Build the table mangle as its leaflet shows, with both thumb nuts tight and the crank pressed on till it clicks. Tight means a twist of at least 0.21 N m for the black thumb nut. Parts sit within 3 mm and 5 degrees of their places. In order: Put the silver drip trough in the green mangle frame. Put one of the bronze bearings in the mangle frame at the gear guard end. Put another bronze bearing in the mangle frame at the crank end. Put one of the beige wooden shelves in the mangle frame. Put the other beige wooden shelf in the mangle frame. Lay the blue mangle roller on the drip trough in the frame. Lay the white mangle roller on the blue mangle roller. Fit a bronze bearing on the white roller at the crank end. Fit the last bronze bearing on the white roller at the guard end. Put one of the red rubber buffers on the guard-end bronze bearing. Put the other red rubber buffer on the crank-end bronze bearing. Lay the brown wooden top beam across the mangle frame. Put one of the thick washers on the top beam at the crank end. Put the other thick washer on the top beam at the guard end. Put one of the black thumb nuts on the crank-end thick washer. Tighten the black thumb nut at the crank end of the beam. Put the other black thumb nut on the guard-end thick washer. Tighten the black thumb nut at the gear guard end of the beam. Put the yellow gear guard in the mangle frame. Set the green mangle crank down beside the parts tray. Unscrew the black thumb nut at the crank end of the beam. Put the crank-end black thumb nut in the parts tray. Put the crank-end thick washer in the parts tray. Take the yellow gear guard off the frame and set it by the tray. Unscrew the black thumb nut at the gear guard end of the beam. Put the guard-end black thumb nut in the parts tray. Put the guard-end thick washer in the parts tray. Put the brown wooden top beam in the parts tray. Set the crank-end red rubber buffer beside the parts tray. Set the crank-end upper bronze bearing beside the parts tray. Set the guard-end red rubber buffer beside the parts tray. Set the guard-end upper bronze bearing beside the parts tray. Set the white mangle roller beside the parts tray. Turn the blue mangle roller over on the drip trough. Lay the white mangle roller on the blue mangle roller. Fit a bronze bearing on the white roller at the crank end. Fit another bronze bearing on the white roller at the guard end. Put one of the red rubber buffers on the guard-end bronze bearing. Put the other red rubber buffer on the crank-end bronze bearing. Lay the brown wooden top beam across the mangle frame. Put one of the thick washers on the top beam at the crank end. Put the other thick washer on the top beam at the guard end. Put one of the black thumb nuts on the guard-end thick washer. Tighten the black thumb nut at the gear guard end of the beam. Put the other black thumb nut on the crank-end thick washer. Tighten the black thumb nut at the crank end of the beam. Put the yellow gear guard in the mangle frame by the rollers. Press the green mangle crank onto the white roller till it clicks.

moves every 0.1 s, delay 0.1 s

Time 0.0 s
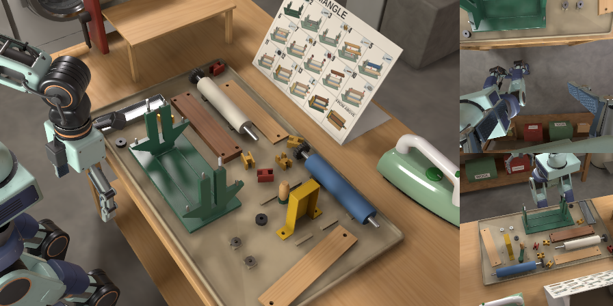C548 R427714414492600495573503431138e349619430

hold
R501499501
R504497505499501500500
R509493511498502499500
R516488520497502498500
R521485529497503497500
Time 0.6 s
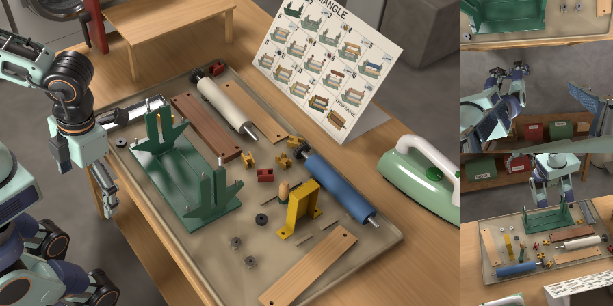C548 R431711418493600493571500430138e351618433

R525483540496504496500e512495521
R525483550496505496500e514495526
R524484561497505497500e516497527
R522487571498504497500e518498529
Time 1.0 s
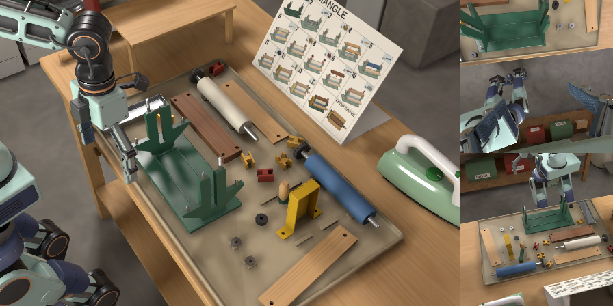C548 R441704439498599487566492425138e357617443

R518491580499504497500
R510496585500504499500
R502502589501504500500
R494507589502504501500
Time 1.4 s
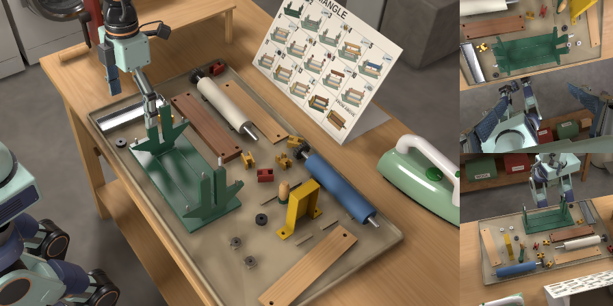C548 R446702475499599485561489421138e365617457

R485509585502504502500e518505526
R479511579503503504500e518505522
R475512573504503505500e517506521
R472511564503503505500e513506519
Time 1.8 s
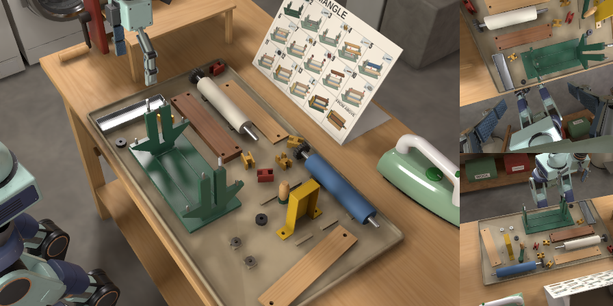C548 R438707510493599487557493418138e373619468

R473509550503502505500e510505514
R477507537503502505500e508504510
R483505525502502504500e506503507
R490502515
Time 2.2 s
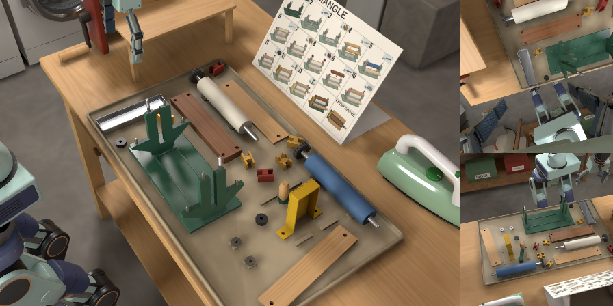C548 R429710526487599489554498416138e377621473

hold
R500500501
hold
hold
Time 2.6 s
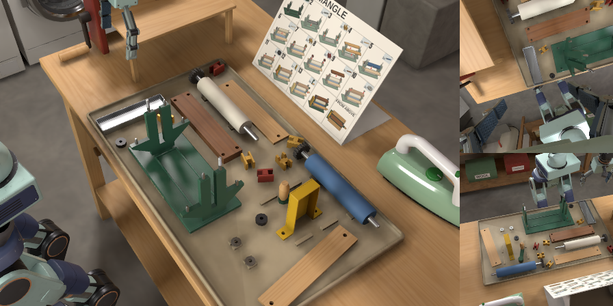C548 R427710529486598490554499416138e377621474

R500508499501500500460
R499518499501500500460
R500531500500500500460
R500541501500500500460
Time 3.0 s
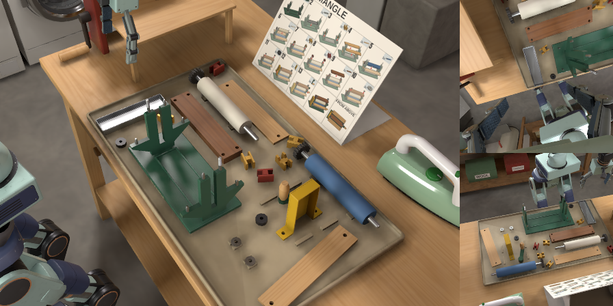C548 R427715528486599491554500416120e378622475

R500549501500500500460
R500550500500500500471
R500551500
R500550500
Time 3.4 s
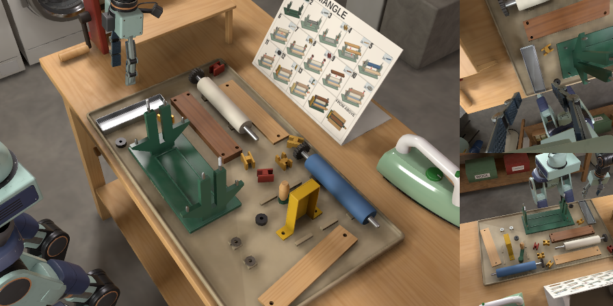C548 R427736529485598490554500416070e384625481

R500546500
R500540500501500500500
R500531500
R500523500
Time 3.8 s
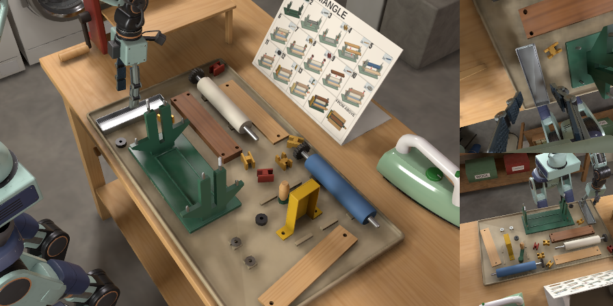C548 R427755529485598491554500416070e391630487

R500514500
R500508500
R500504500
hold
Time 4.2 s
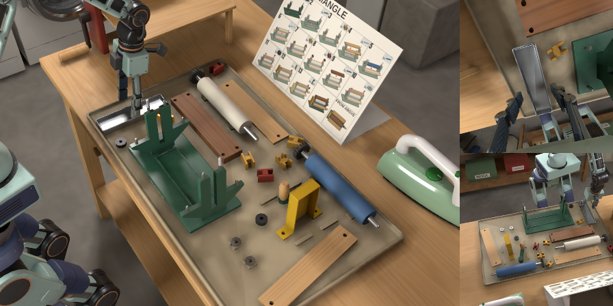C548 R427761529485598491554501416070e392632489

hold
R500500501
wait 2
R497504497
R494508495
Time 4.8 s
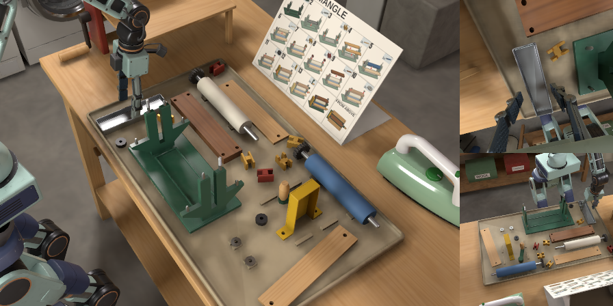C548 R426762528485598491554501416070e392632489

R494512495499499500500
R495514497
R498512499
R499507500
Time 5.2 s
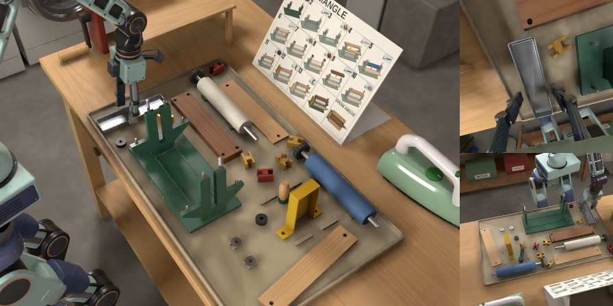C548 R424767527485598490555500416070e393634491

R500503500
hold
R500501499
R500501500500500500460
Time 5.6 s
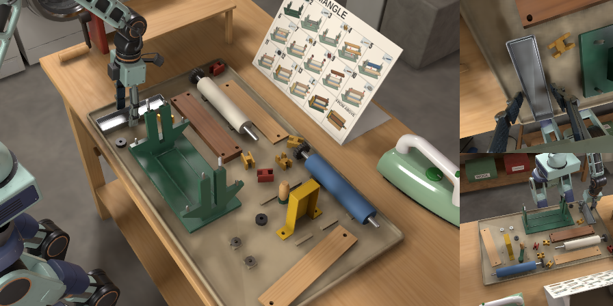C548 R424768527485598490555500416070e394634491

R500500500499500500460
R500500500500500500460
R500500500500500500460
R500500500500500500490
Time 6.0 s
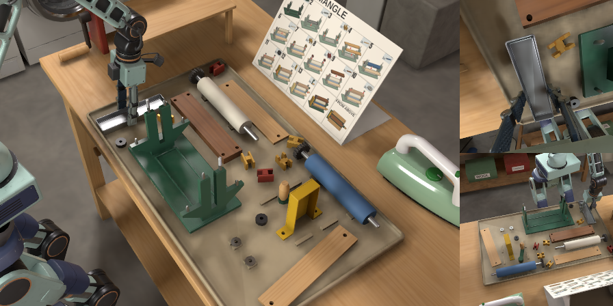C548 R424768527485598490555500416053e394634491

R500500500500500500490
R500499500500500500490
R500494500
R500486500
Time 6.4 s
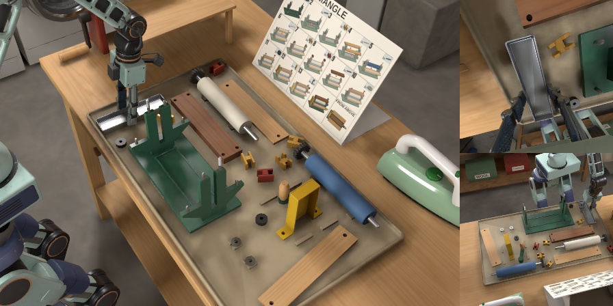C548 R424767527485598490555499416053e393634491

R500475500
R500465499
R502456497
R505451494500501500500
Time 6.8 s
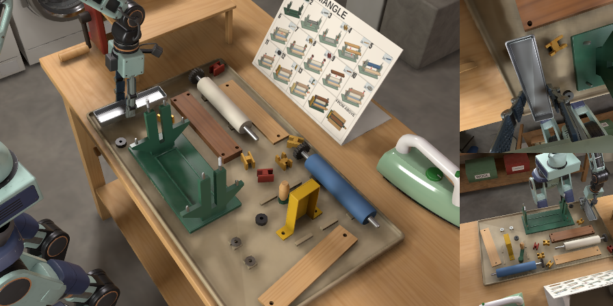C548 R424753526486598490555499416053e387628485

R509451489500508501500
R512457484499515501500
R517462480500518501500
R519466477500519500500
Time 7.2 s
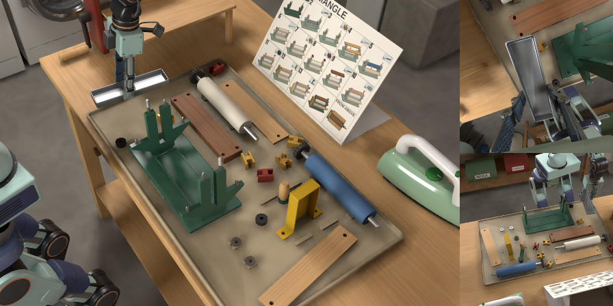C548 R430734520483598493538500408053e382623475

R521469474500519500500
R522470473499518500500
R522471472499518500500
R522471472500519500500
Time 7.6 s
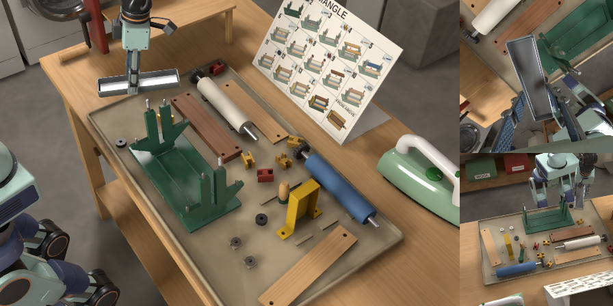C548 R438722510482598497515500401053e380621469

R522471472500519500500
R523470472499518500500
R523471472499518500500
R522471472500519500500
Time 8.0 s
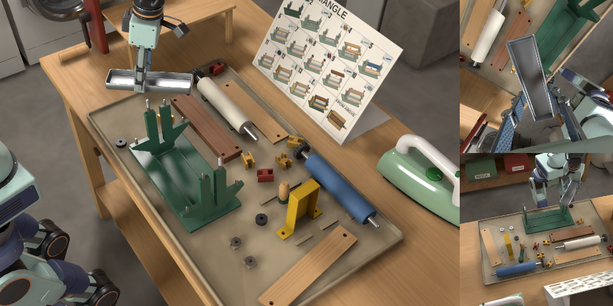C548 R449708496482598502483499401053e380620466

R522471472500519500500
R522471472500518500500
R523472472500518500500
R523476471499518500500
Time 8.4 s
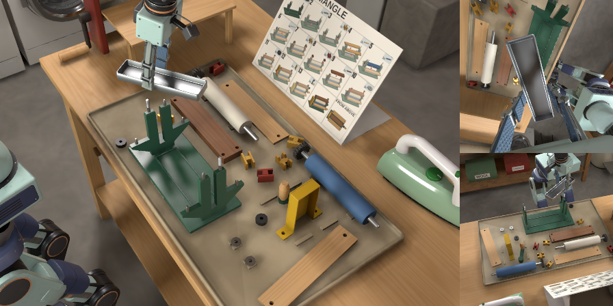C548 R459695484483598508456500410053e384621464

R524489471499519500500
R522506473500519500500
R515526482500518500500
R507538492500518499500
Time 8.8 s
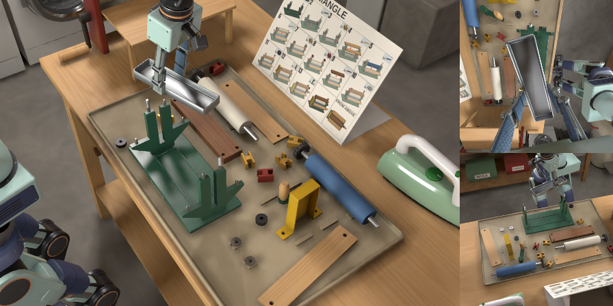C548 R467697473485598512433499426053e390623463

R501540499499516499500
R500534501499514499500
R500526500500510500500
R500518500500506500500
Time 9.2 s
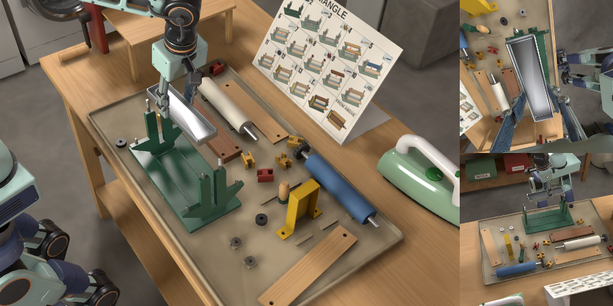C548 R468712473488598514419498442053e390623464

R500511500
R500506501
R500503500
hold
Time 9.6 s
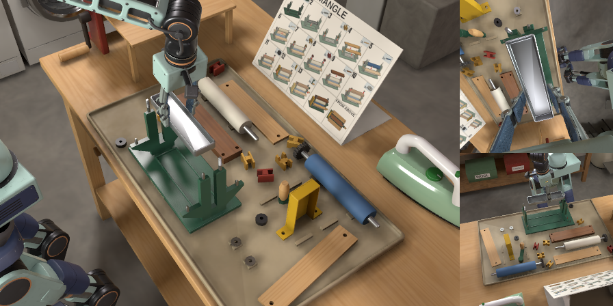C548 R468716473488598514418498443053e391624464

hold
hold
R499509500
R499520499
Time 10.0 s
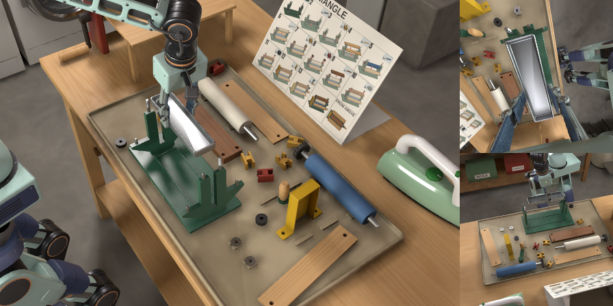C548 R468717473489598514418499443053e391624464

R499534499
R500545499500500499500
R500551500
R500552500
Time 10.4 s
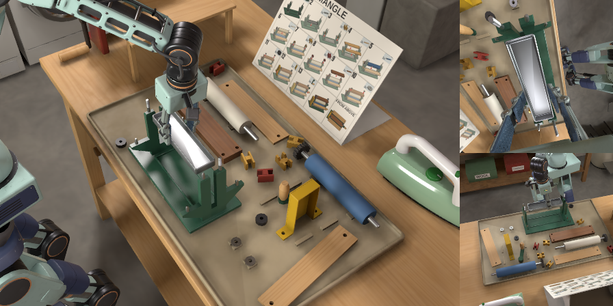C548 R467735473489598514418499443053e397627466

R500550499500500499500
R500546500
R500537500
R500527500
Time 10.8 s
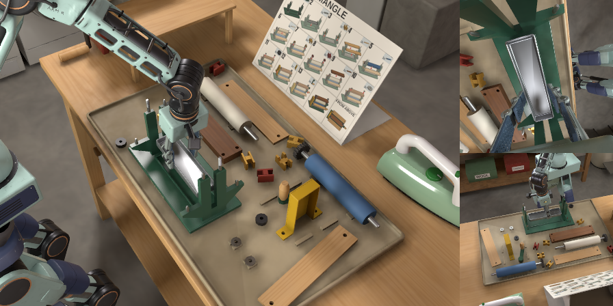C548 R467756473489598514418499443053e406632468

R500516500
R500510500
R500505500
R500502500
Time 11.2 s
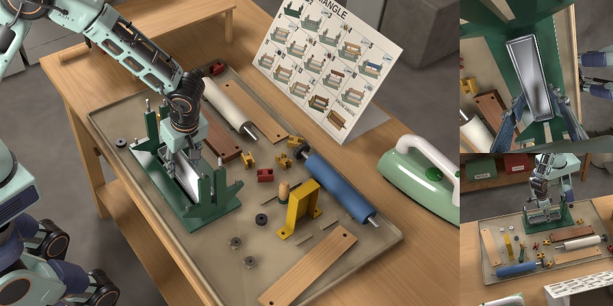C548 R467761473489598515418500443053e408634469

hold
R500500500
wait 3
R499501500501500500500
R499503500
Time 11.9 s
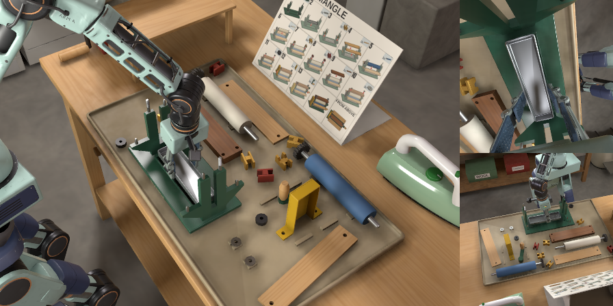C548 R467762473489598515418500443053e409635469

R500504500
R500504500
R500504500
R500504499
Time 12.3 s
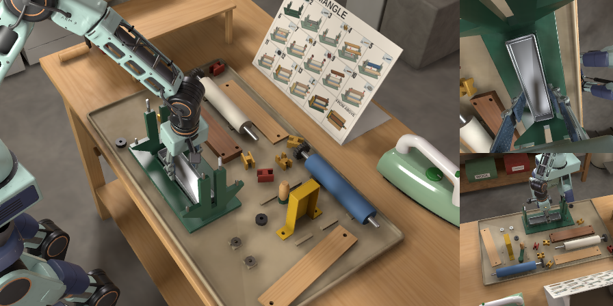C548 R467764473489598515418500443053e410635469

R500503499
R500502500
hold
R500501500501499500500
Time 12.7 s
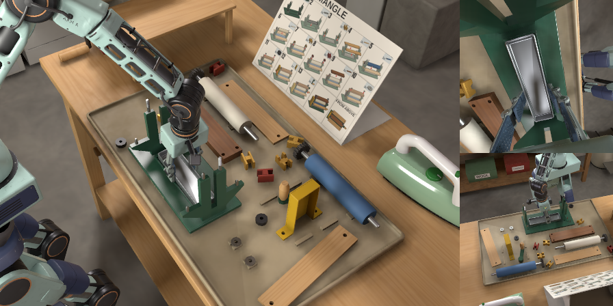C548 R467764473490598515418500443053e410636469

hold
hold
R500501501501500500514
R500501501501500500513
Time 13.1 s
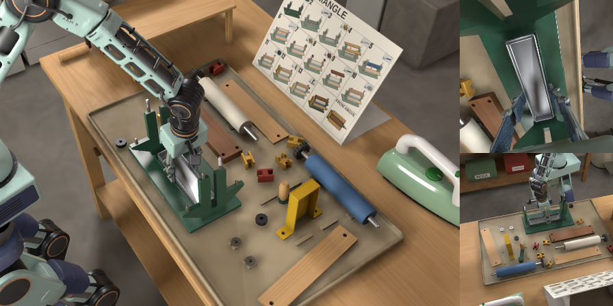C548 R467764473490598515418501443055e410636469

hold
hold
R500498500
R500491500
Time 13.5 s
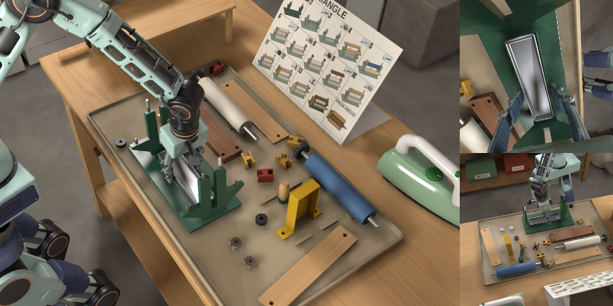C548 R467764473490598516418501443066e410636468

R500481500
R500467500
R500456499
R499451499
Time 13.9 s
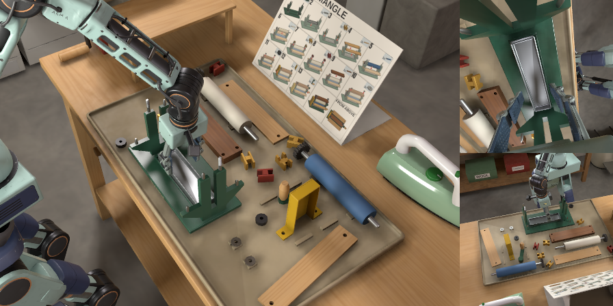C548 R467751473490598516418501443066e403631467

R500450500
R500450500
R500449500
R499452500
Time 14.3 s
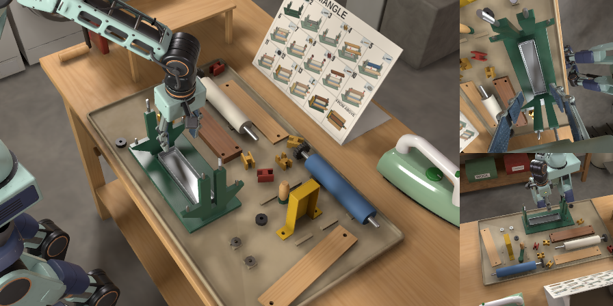C548 R467729473490598516418501443066e393625464

R500456500
R500464500
R500473500
R500482500
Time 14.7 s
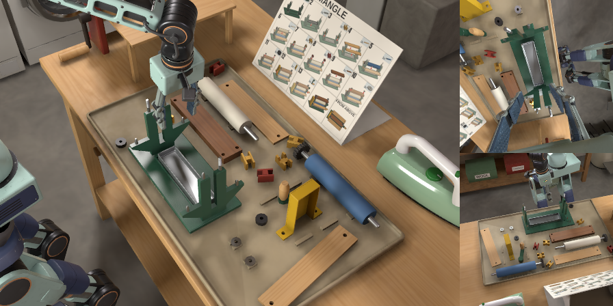C548 R467712472490598516418501443066e388623463

R501490500
R500496500
hold
hold
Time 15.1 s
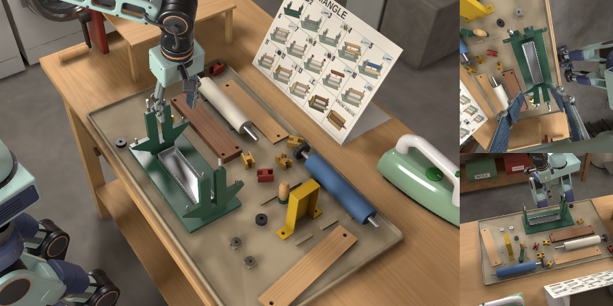C548 R467710472490598516418501443066e388622462

hold
B500499500
B500496498
B501492496
B501487495
R501500500 B501483494
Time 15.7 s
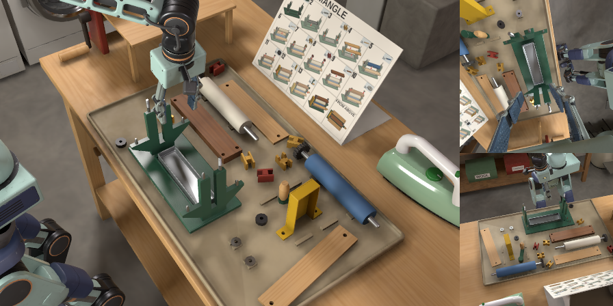C548 R470710469490598516417501444066e391622460

B501480492
B502476490
B502473489
B502470487
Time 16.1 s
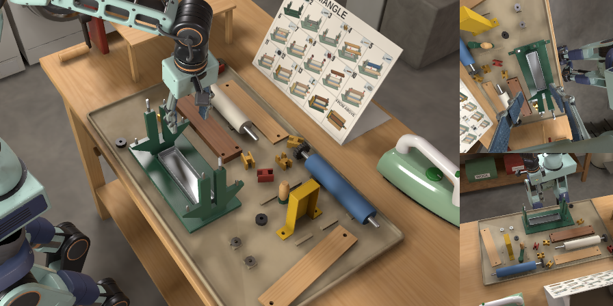C548 R477710461490598516416501446066e399623452

B502467486
B502465486
B502463485
B503463485
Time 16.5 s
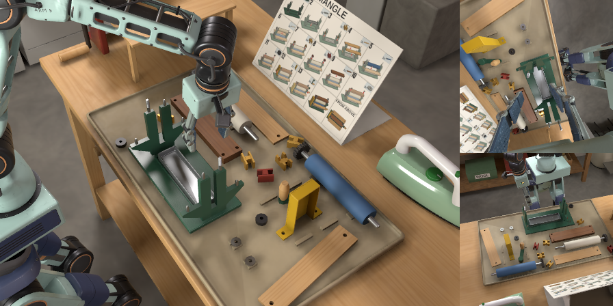C548 R490710444491598517414501450066e411623440

B503462485
B503462484
B502462484
B502463485
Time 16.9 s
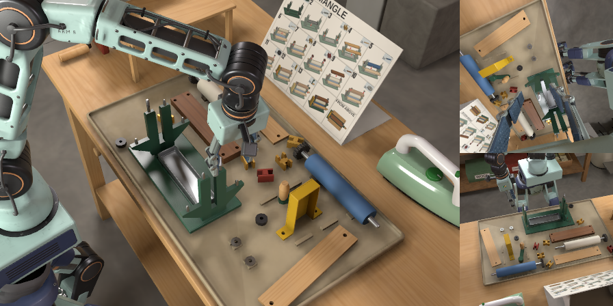C548 R501710429492598517412501453066e423623427

B502465486
B502467487
B502469487
B502472488
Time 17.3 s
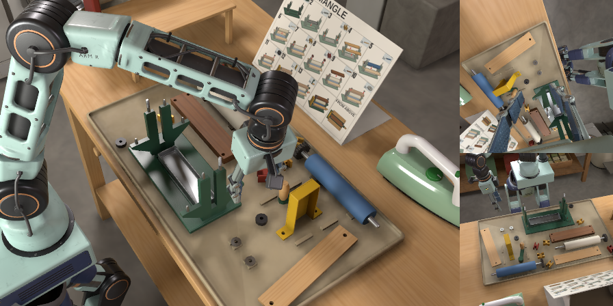C548 R511710413492598517410501457066e433623414

B502475490
B502478491
B501482492
B501487494
